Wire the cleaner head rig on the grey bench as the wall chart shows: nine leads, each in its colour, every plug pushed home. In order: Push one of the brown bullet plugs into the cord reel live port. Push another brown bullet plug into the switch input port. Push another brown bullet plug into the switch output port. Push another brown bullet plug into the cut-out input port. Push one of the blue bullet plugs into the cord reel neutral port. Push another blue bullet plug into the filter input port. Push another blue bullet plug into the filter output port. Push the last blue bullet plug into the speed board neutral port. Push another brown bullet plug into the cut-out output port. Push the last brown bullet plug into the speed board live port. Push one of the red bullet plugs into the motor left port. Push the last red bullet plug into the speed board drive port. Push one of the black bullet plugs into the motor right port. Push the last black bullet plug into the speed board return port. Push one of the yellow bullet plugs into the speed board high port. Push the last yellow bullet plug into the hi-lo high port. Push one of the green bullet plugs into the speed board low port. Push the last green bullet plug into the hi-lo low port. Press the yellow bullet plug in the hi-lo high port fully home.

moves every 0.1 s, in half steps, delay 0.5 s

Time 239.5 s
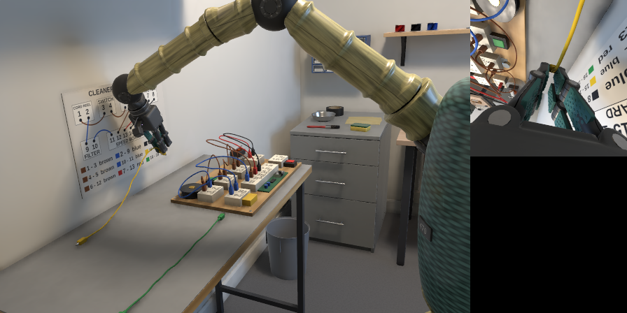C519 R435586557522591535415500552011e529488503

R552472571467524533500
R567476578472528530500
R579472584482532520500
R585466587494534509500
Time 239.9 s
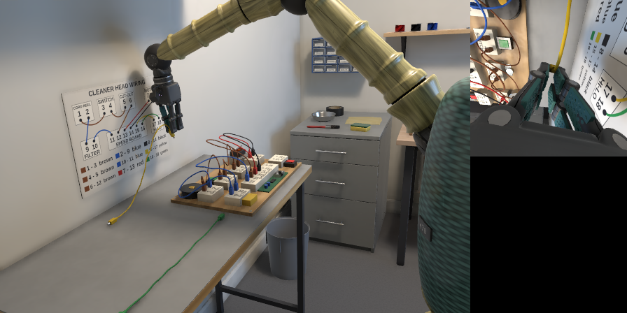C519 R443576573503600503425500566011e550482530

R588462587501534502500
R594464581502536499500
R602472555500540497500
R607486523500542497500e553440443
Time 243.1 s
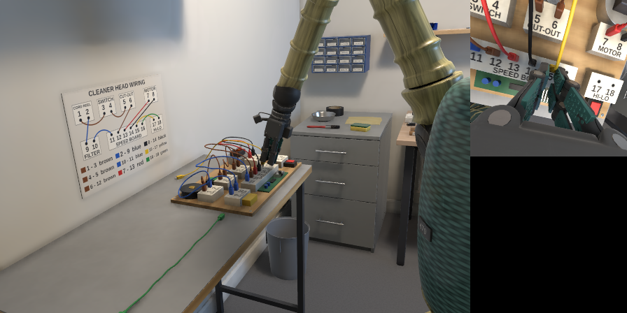C519 R520610563473595513545501589011e573456499

hold
hold
hold
hold
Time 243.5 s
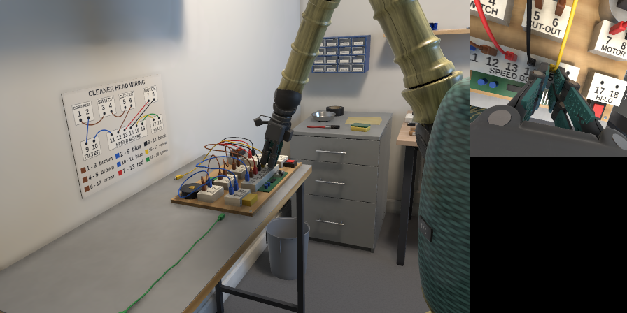C519 R520613563472595514545501589011e575457504

R500504500
R500496500
hold
hold
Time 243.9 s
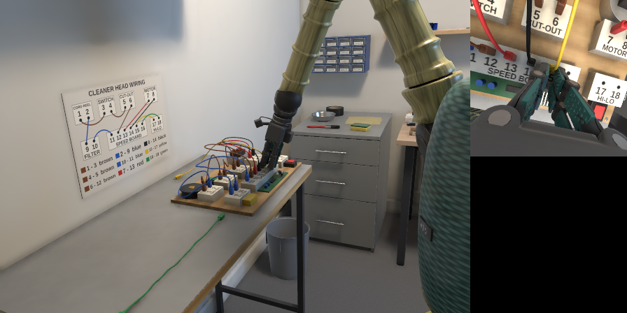C519 R520613563471595514545500589011e576457505

R502498499500500500514
R502498499500500500510
hold
R499500498
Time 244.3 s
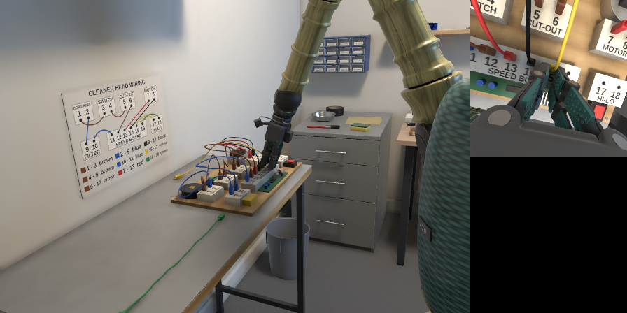C519 R520613563473595513545501589011e574457502

hold
R500500500
hold
hold
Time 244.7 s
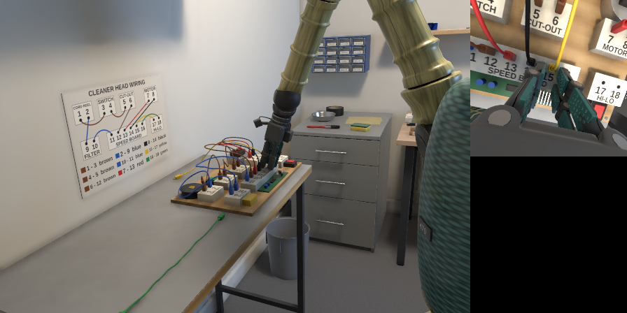C519 R520613563473595513545501589021e574457502

hold
R507476495
R514450492500500500509e511480436
R518422487500502497500e502478396
R518406487498508494500e491486369
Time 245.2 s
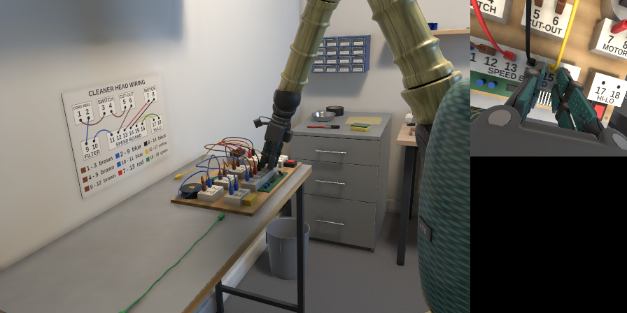C519 R520613563473595513545501589021e574457502

R508406490490520485500e453510357
R497414492483532475500e412538364
R491424494478538469500e399552398
R489432495477540470500e423544449
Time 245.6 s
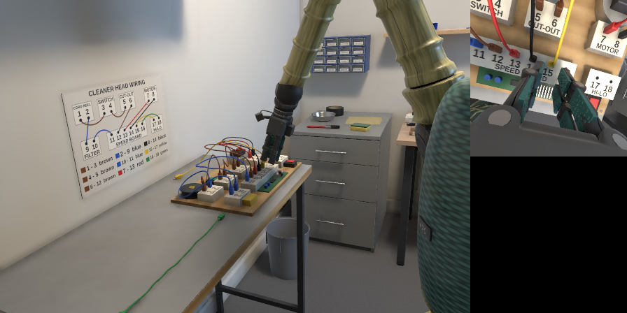C519 R522603561473595513546500589030e575454489

R490436500473540472500e444532490
R488438504470540475500
R482452513468540476500
R477466526468542479500
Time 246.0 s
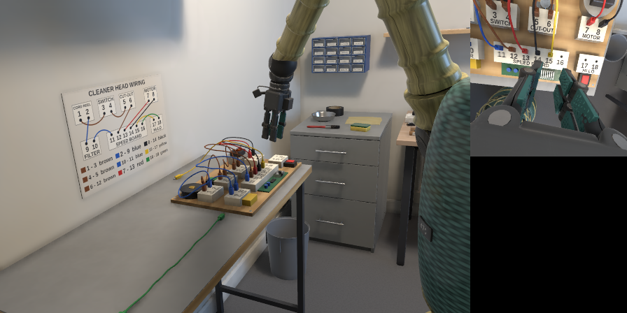C519 R523583559491599506564501577030e561459462

R471480542466542483500
R466490553464540484500
R465496559462540488500e466540629
R465498561464542491500
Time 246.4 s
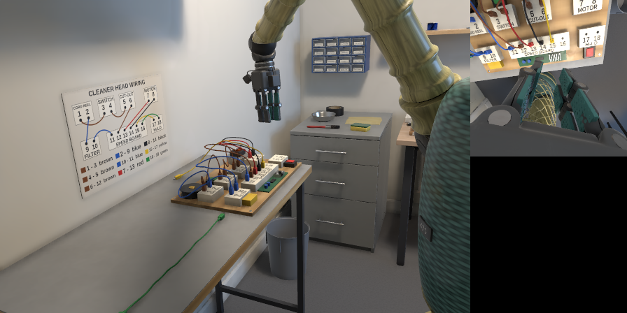C519 R520570560509599485584501554030e551465464

R464500564471546496500
R464500567478550501500
R463500570488554501500e495530577
R461500569497556502500e491528553
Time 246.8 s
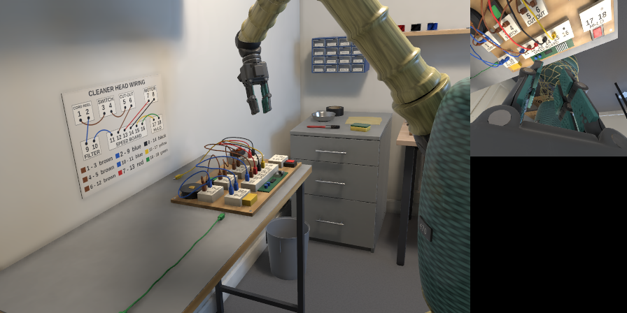C519 R513566570512590457597500526030e542472488

R460502565500552503500
R468502559501548502500
R475506547501540502500
R479510532501534502500
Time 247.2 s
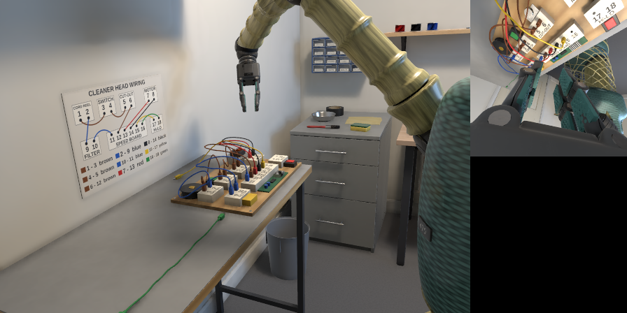C519 R505566585495581442599499489030e540480509

R485512520501526502500e493508505
R492510513500518500500e491508501
R497506507500510500500
R498502501
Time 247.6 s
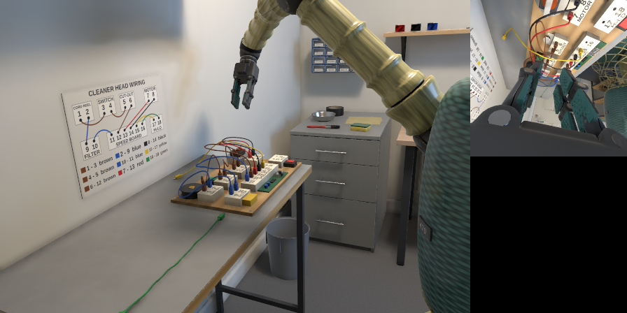C519 R497566598475581447590500456030e539484516

hold
hold
R480502489497504502500
R456506479492508506500
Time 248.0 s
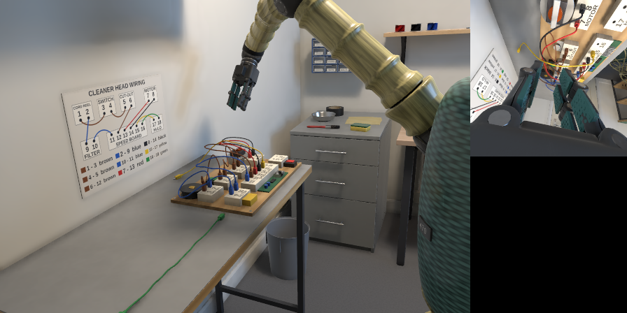C519 R495569601467581451583500444030e538485517

R433510471488510511500e490508497
R420512466486514512500e488512496
R411514460485516513500e488510496
R408516457483516514500e488510496
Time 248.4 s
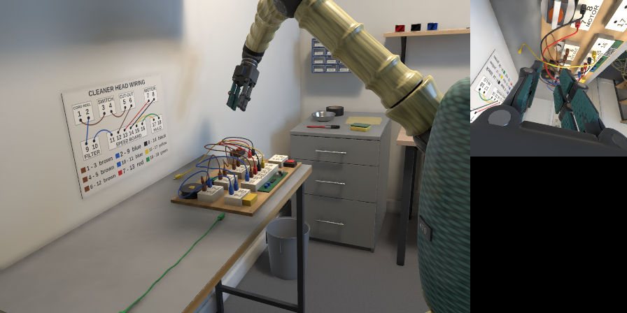C519 R493569601466580451582500443030e538485517

R408522457484516516500e487512499
R410530458485516518500e486516500
R415544462485516518500e483522507
R425560467485516518500e482526513
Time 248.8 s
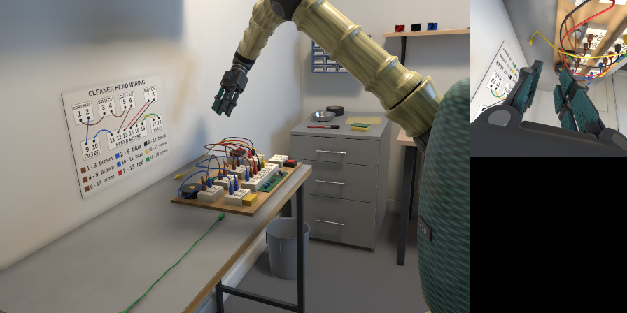C519 R476572593455572447576500435030e535488516

R442578473485516518500e482534523
R455590478485514518500e481542533
R467596484487510516500e482548540
R476598487490508514500e480554541
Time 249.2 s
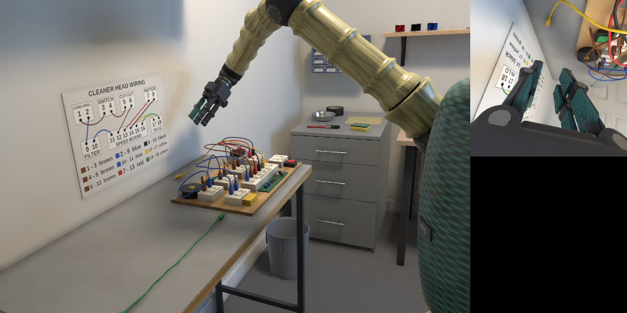C519 R456579584441559445568500427030e532491516

R482588488e480552531
R483574490498502504500e479546519
R486554490e482536513
R489536491e486524505
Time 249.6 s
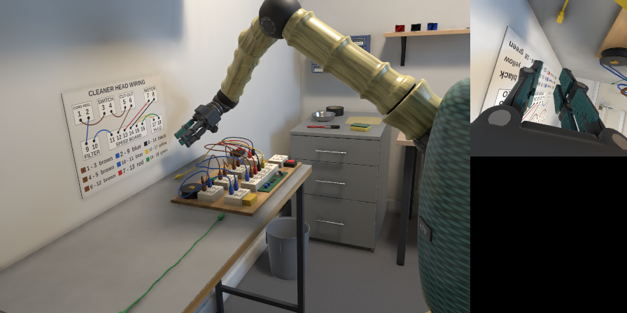C519 R445598579430545445561500421030e527501523

R495516493
R500504497
hold
hold
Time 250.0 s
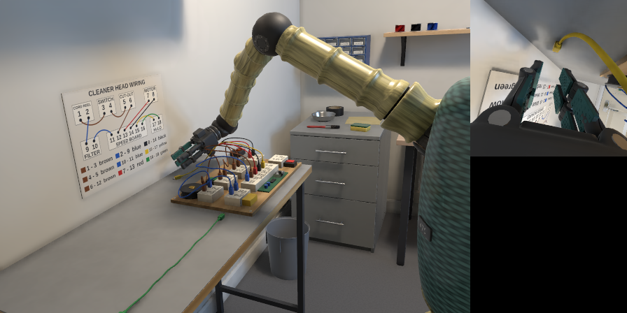C519 R441614577427541445560500420030e523511528

R498504497502506499493
R497510495503512498500
R495512493502514496500
R497514495502512496500
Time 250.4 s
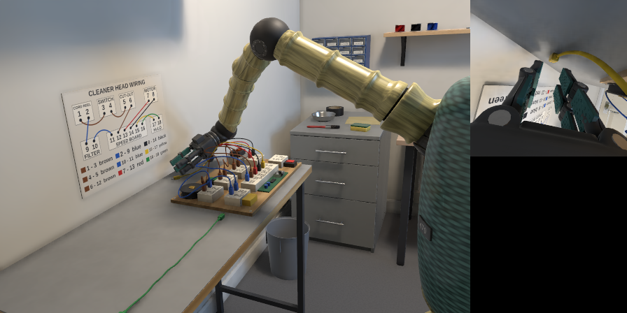C519 R440617577427541445560500420030e522512528

R499516498502508499500
R502516499502504499500
R500510500
hold
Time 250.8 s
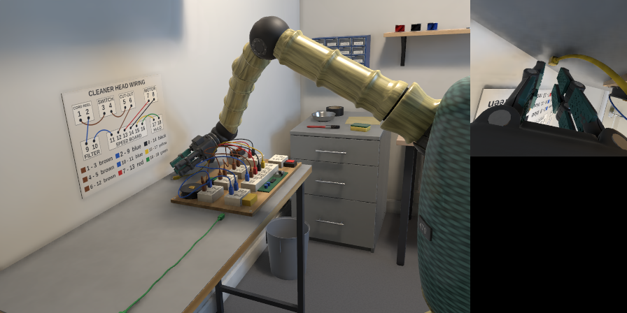C519 R440619576424543451554500416023e521511526

hold
R487502495e492506489
R476500490
R480502489
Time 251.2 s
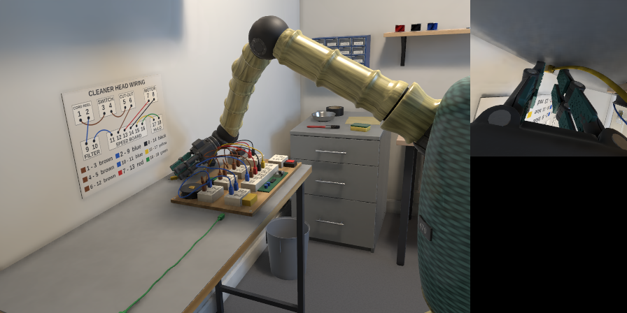C519 R439621576422544455551500414023e521511525

R494504495500502500500
R499506498
hold
hold
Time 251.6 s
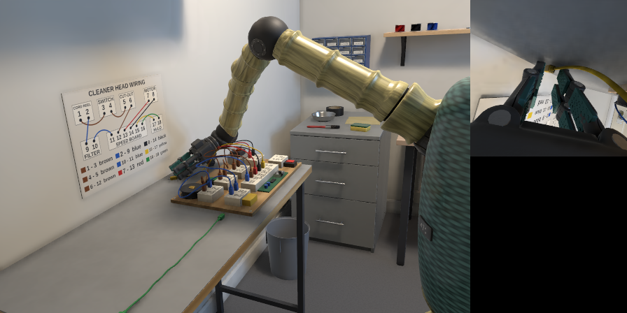C519 R437621575423544455551500414023e520512524

R492502496
R488500494
R489502495
R496504498
R499506498
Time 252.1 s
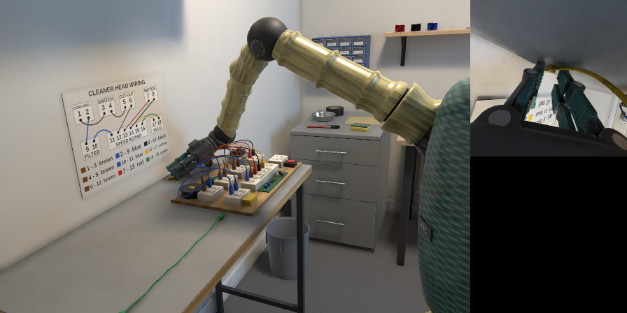C519 R436621575422544455550500413023e520512524

hold
hold
R498502497
R496500498
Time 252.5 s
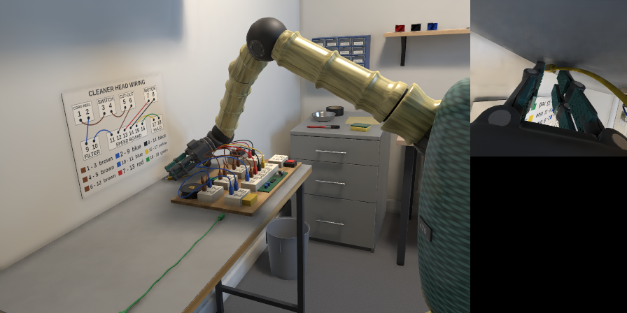C519 R435621574422544455550500413023e519512523

R496502498
R498504497
R499506498
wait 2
R499506498500500500490
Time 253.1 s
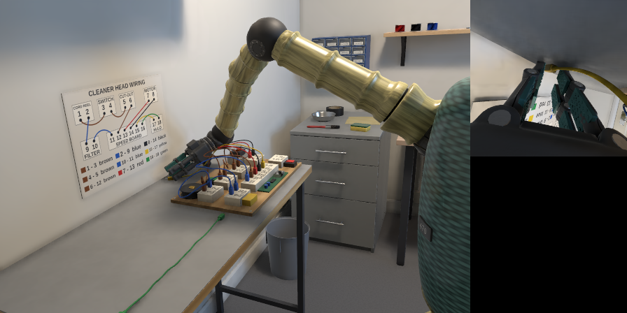C519 R435621574422544455550500413023e519512523

R499506498500500500490
R499506498502500499491
R499504498502500499493
R499504498500500500494
R499504498500500500494
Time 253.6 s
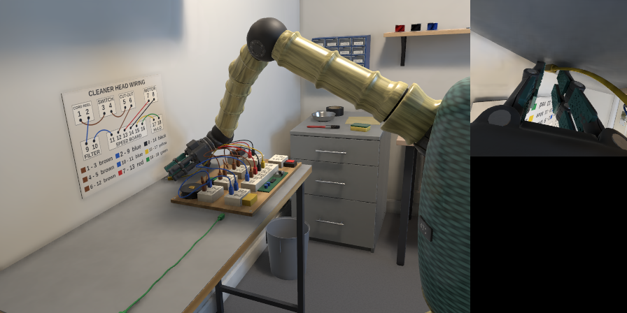C519 R435621574422543455550500413018e520512523

R499504498500500500494
hold
hold
hold
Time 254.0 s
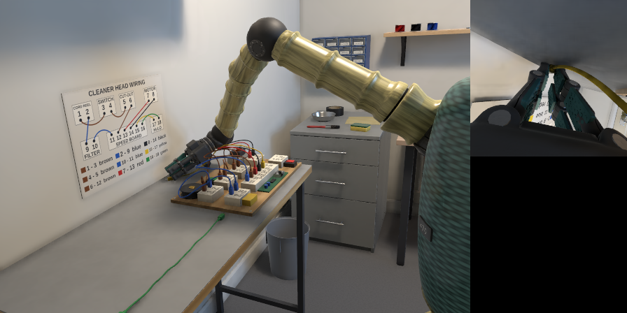C519 R435621574422543455550500413011e520512523

Re516492523
Re533484543
Re538484547
Re539486546
Re541488547
R500498497500498497500e536486538
R507480495503498493500
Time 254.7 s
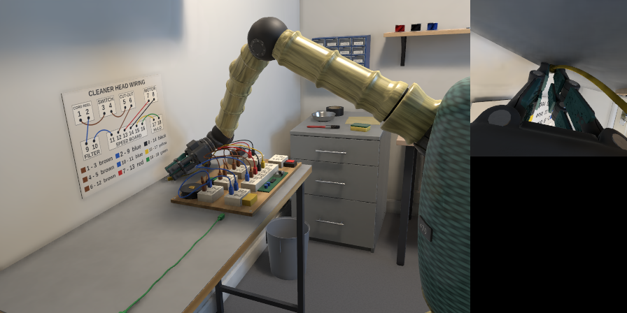C519 R435621574422543455550500413011e523510528

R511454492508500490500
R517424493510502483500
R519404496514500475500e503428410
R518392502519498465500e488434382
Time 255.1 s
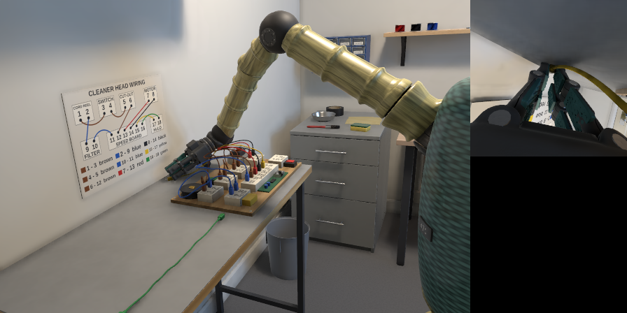C519 R434621574422544455550500413011e531507537

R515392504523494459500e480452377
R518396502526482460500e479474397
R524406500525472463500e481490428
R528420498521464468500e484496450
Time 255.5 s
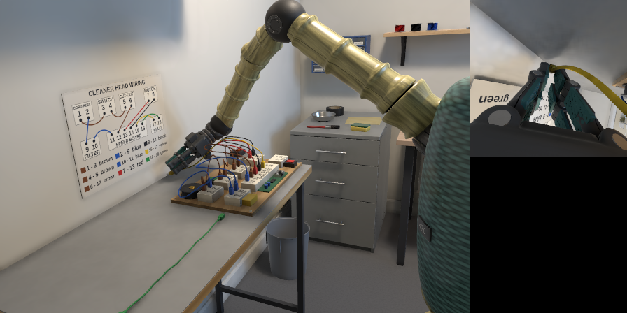C519 R438607573429557459550500413012e534494525

R531428495521460471500e487498460
R539436497523458474500e494496463
R549442497526458477500e497492458
R558450499527458479500
